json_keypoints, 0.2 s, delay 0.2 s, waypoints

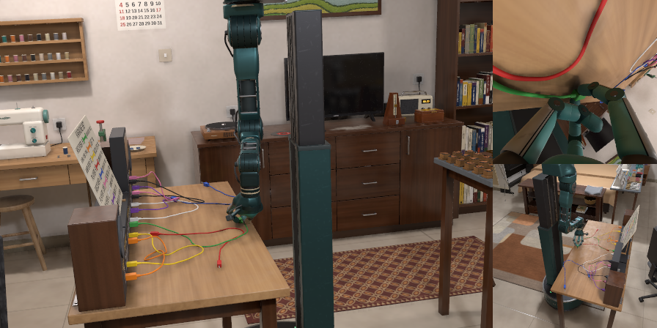R 129 63 9, 20 -64 -74, 22 -71 67, 23, tips 0 30 105, 13 7 150, -13 7 150. Base. Camera 185 1848 628, -4 -97 -23, -100 6 -5
{"arm": {"points": [104.6, 139.8, 98.3, 123.8, 78.4, -5.3, 133.3, 48.0, 23.4], "thumb": [0.0, 29.7, 105.5], "index": [12.6, 7.3, 149.7], "middle": [-12.9, 7.5, 149.7]}, "base": [0.0, 0.0, 0.000]}

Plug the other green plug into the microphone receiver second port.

{"arm": {"points": [117.3, 160.2, 140.1, 146.4, 96.2, 41.8, 155.2, 77.0, 61.0], "thumb": [0.0, 29.4, 105.8], "index": [-4.9, -2.4, 138.3], "middle": [4.6, -2.2, 138.6]}, "base": [0.3, 0.1, 0.000]}
